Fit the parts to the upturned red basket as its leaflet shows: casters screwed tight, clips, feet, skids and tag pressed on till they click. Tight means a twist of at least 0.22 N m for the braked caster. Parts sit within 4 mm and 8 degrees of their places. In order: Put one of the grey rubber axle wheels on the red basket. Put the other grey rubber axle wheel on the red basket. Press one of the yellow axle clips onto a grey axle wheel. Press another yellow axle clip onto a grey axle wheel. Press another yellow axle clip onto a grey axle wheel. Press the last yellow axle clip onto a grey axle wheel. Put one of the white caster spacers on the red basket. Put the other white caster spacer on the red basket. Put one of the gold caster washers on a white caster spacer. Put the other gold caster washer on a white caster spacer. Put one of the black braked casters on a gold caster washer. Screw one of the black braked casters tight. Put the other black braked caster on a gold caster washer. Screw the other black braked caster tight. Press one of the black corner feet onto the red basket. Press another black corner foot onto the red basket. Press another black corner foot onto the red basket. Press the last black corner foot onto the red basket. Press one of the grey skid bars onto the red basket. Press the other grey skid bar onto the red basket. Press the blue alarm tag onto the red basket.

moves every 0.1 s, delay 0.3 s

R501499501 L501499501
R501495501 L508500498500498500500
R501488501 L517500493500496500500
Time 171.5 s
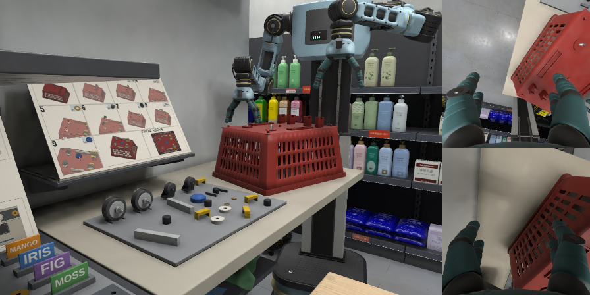C510 R520531586500600500592500460112t519434631i519566631m481566631r481434631e548493655 L588497509500600500408500539112t519566631i519434631m481434631r481566631e662450529

R501482501 L528501489500493500500
R501479500 L535501486500491500500
R501483500 L544502484500489500500
R501490501 L553502482500487500500
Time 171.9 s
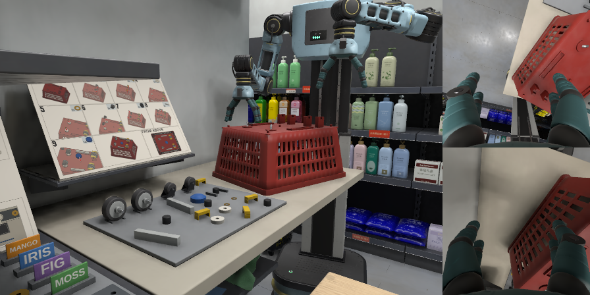C510 R520529586500600500592500460112t519434631i519566631m481566631r481434631e548493654 L591497507500600500407500537112t519566631i519434631m481434631r481566631e664450529

R501496501 L562502482500484500500
L567503484500483500500
L569503488500482499500
L570503492501482499500
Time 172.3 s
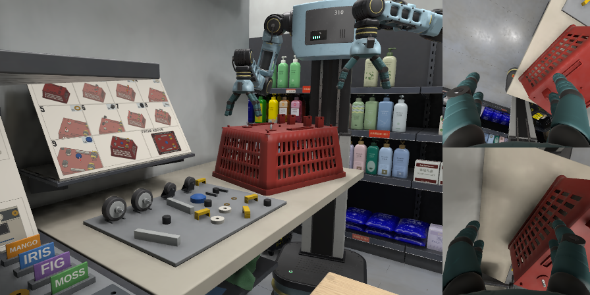C510 R520524586500600500592500460112t519434631i519566631m481566631r481434631e547493653 L607497501500600500403500523112t519566631i519434631m481434631r481566631e676450529

L569503496501482499500
L569503500500482500500
L569503505500481500500
L570503510500481499500
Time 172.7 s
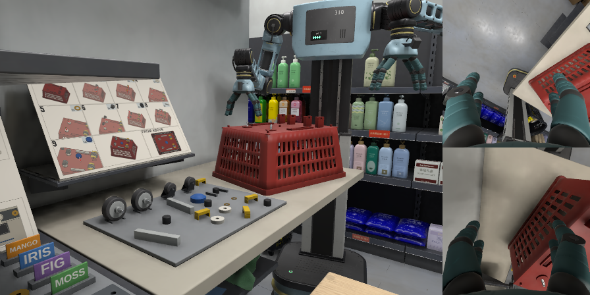C510 R520523586500600500592500460112t519434631i519566631m481566631r481434631e547493653 L631499496500600500400500502112t519566631i519434631m481434631r481566631e696449533

L569503514501480499500
L568503518501480499500
L565503522501480500500
L563503527501480500500
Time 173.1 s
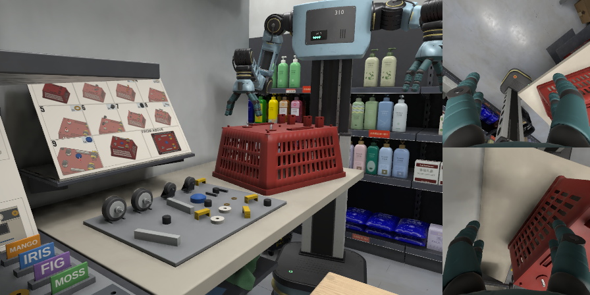C510 R520523586500600500592500460112t519434631i519566631m481566631r481434631e547493653 L656500498499600499402499479112t519566631i519434631m481434631r481566631e714443544

L556503529501481500500
L547502528501483499500
L537501525500486499500
L530501521500488499500
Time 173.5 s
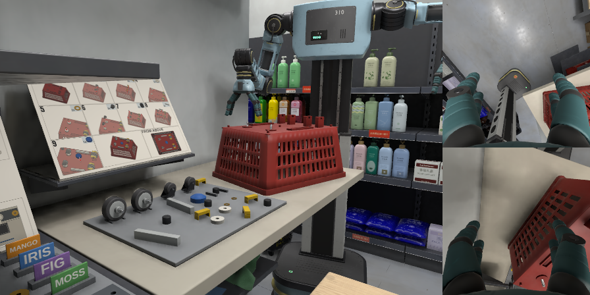C510 R520523586500600500592500460112t519434631i519566631m481566631r481434631e547493653 L679502505499600500410499456112t519566631i519434631m481434631r481566631e729431558

L520501515500492500500
L511500509
L504499504501498500500
hold
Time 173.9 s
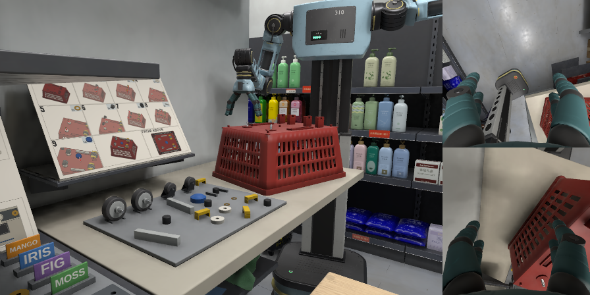C510 R520523586500600500592500460112t519434631i519566631m481566631r481434631e546493653 L692502513500600499419500441112t519566631i519434631m481434631r481566631e734419570

hold
hold
hold
L499499502
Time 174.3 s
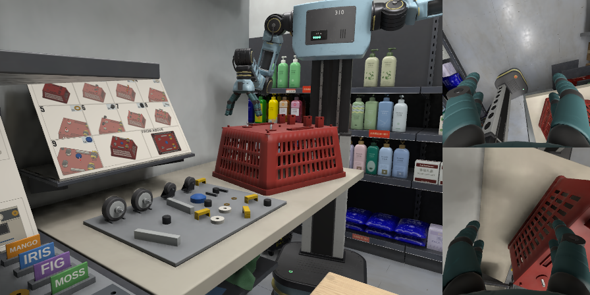C510 R520523585500600500592500460112t519434631i519566631m481566631r481434631e546493653 L694502514500600500421500439112t519566631i519434631m481434631r481566631e734416572

R499499503 L499499503
hold
hold
hold
hold
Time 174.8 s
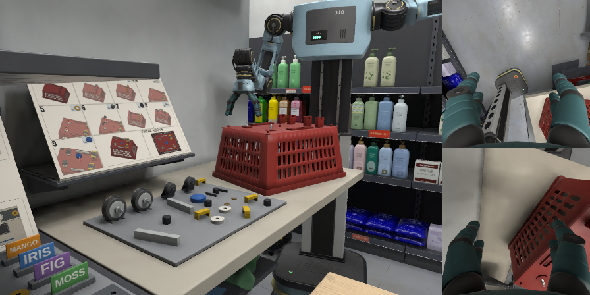C510 R520523586500600500592500460112t519434631i519566631m481566631r481434631e546493653 L694502514500600500421500439112t519566631i519434631m481434631r481566631e734417572

B500501499
B500503495
B501507490
B501511484
B501515479
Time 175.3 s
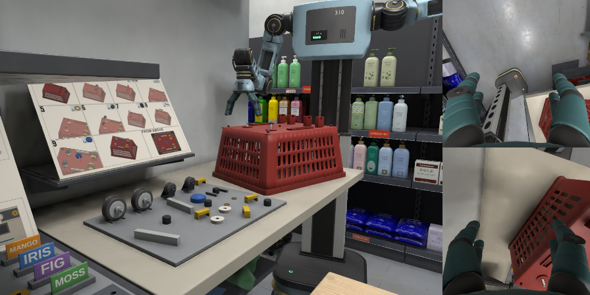C510 R520523586500600500592500460112t519434631i519566631m481566631r481434631e547493653 L694502514500600500421500439112t519566631i519434631m481434631r481566631e734416572

B502518474
B502521470
B502524465
B503528460
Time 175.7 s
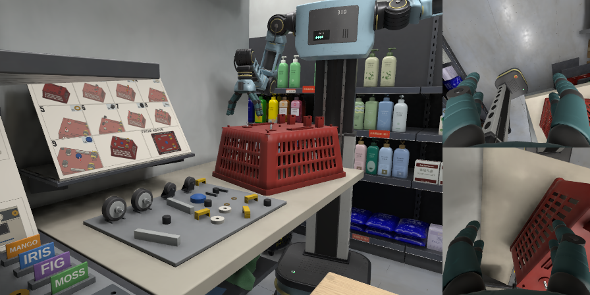C510 R522523589500600500589500455112t519434631i519566631m481566631r481434631e551493654 L692502508500600500418500443112t519566631i519434631m481434631r481566631e735416565

B504531455
R501500500 B504534450
B505537446
B505540442
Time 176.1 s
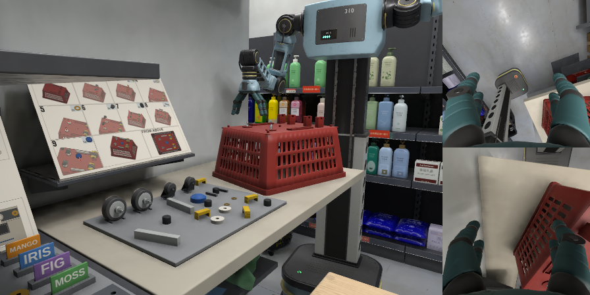C510 R528523595500600500584500446112t519434631i519566631m481566631r481434631e563493656 L687502496500600500412500453112t519566631i519434631m481434631r481566631e736416548

B505542439
B506544435
B507547432
B507549428
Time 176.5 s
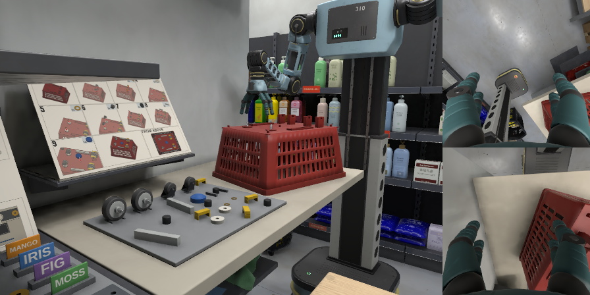C510 R537523602500600500574500432112t519434631i519566631m481566631r481434631e581493657 L677502478500600500405500468112t519566631i519434631m481434631r481566631e735416523

L500500500 B507551426
B508553423
B508554421
B508555418
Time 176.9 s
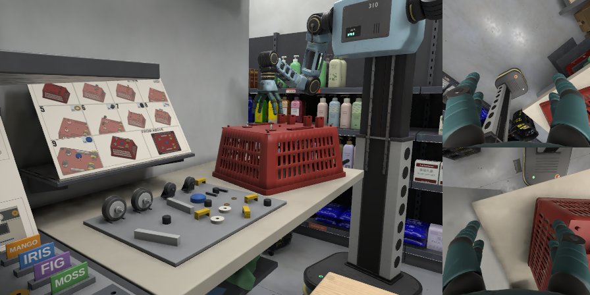C510 R550523609500600500558500419112t519434631i519566631m481566631r481434631e604493654 L661502459500600500401500488112t519566631i519434631m481434631r481566631e727416491

B508557417
B509558416
B509558415
B509559413
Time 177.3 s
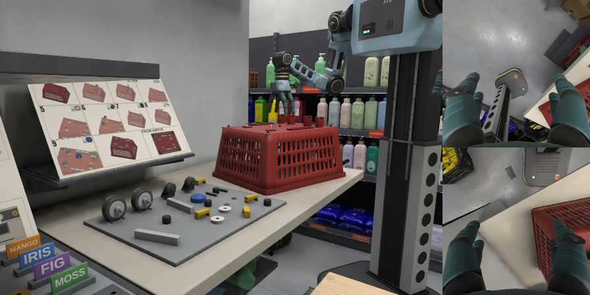C510 R566523614500600500537500407112t519434631i519566631m481566631r481434631e629493644 L638502441500600500401500512112t519566631i519434631m481434631r481566631e710416457

B509560413
B509560413
B509559413
B509559413
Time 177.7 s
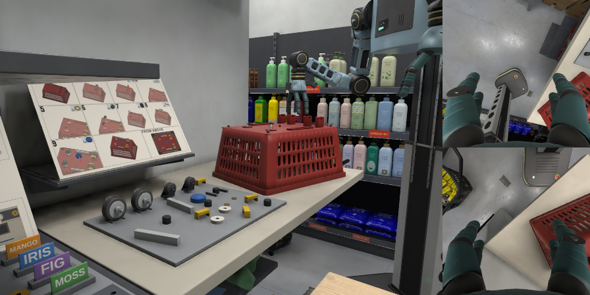C510 R584523614500600500512500401112t519434631i519566631m481566631r481434631e652493628 L610502428500600500407500537112t519566631i519434631m481434631r481566631e683416426

B509559414
B509558415
B509557417
B509556418
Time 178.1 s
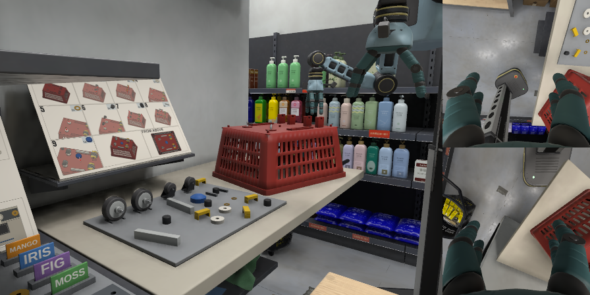C510 R602523610500600500486500401112t519434631i519566631m481566631r481434631e671493605 L579502424500600500420500560112t519566631i519434631m481434631r481566631e649416402

B508555420
B508553422
B507551425
B507549428
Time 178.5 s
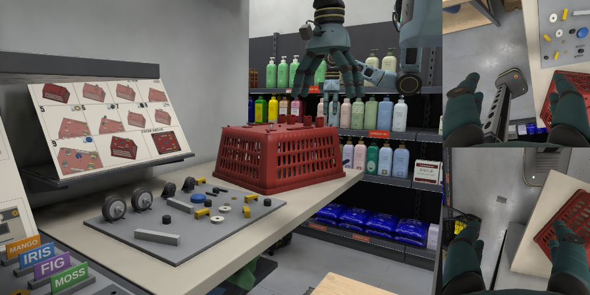C510 R617523601500600500462500408112t519434631i519566631m481566631r481434631e683493580 L548502427500600500438500578112t519566631i519434631m481434631r481566631e611416389

B506547431
B506545434
B506543438
B505540442
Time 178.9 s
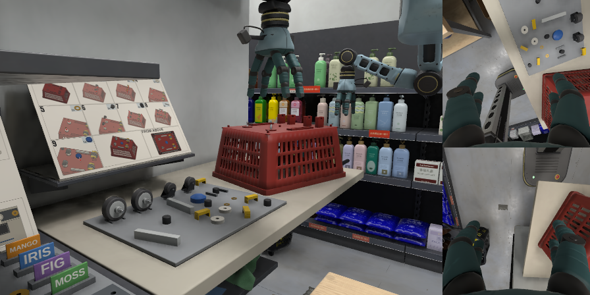C510 R629523591500600500442500418112t519434631i519566631m481566631r481434631e689493555 L523502436500600500457500590112t519566631i519434631m481434631r481566631e575416385

B504537446
B504535450
B504532454
B503528458
